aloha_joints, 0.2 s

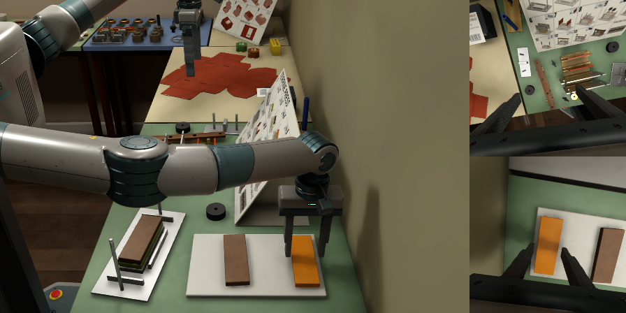R joints 88 14 -101 45 -84 81 -61, 800 -162 50, 0 0 -100, -100 -5 0, 63. L joints 121 62 -101 117 110 -98 55, 492 348 291, 0 0 -100, 0 -100 0, 128. Torso joints 725. Base. Camera 694 -874 758, -6 84 -54, 100 6 -1
[2.105, 1.079, -1.756, 2.038, 1.923, -1.713, 0.962, 1.00, 1.540, 0.237, -1.754, 0.794, -1.463, 1.411, -1.069, 0.49, 0.725, 0.000, 0.000, 0.000]

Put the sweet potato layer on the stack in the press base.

[2.105, 1.079, -1.756, 2.037, 1.923, -1.713, 0.961, 1.00, 1.515, 0.231, -1.758, 0.780, -1.472, 1.388, -1.074, 0.49, 0.725, 0.000, 0.000, 0.000]
